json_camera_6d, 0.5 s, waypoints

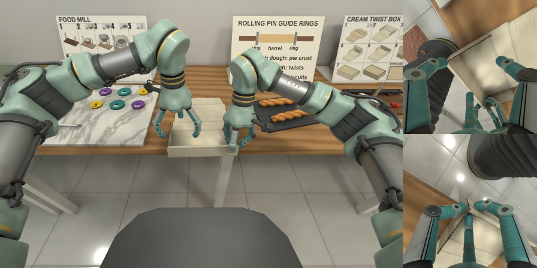R 107 39 546, -3 83 56, -99 5 -13, 19, tips 0 -15 142, 17 8 144, -17 7 147. L -68 -21 528, 1 71 71, -3 -71 71, 99, tips 0 62 147, 47 -27 147, -49 -28 147. Base. Head 0 46. Camera 465, 0 -68 -73
{"right": {"position": [0.107, 0.039, 0.546], "rotation": [0.131, 0.554, -0.822, -0.991, 0.048, -0.125], "gripper": 0.019, "thumb": [0.000, -0.015, 0.142], "index": [0.017, 0.008, 0.144], "middle": [-0.017, 0.007, 0.147]}, "left": {"position": [-0.068, -0.021, 0.528], "rotation": [-1.000, 0.026, -0.013, -0.028, -0.708, 0.706], "gripper": 0.099, "thumb": [0.000, 0.062, 0.147], "index": [0.047, -0.027, 0.147], "middle": [-0.049, -0.028, 0.147]}, "base": [0.000, 0.000, 0.000], "head": [-0.001, 0.800]}

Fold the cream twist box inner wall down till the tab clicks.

{"right": {"position": [0.107, 0.039, 0.546], "rotation": [0.133, 0.547, -0.827, -0.991, 0.052, -0.124], "gripper": 0.004, "thumb": [0.000, -0.001, 0.134], "index": [-0.003, -0.005, 0.130], "middle": [-0.009, 0.005, 0.144]}, "left": {"position": [-0.051, 0.042, 0.531], "rotation": [-0.985, 0.134, 0.105, -0.028, -0.734, 0.679], "gripper": 0.084, "thumb": [0.000, 0.055, 0.147], "index": [0.044, -0.026, 0.147], "middle": [-0.045, -0.026, 0.147]}, "base": [0.000, 0.000, 0.000], "head": [-0.002, 0.799]}
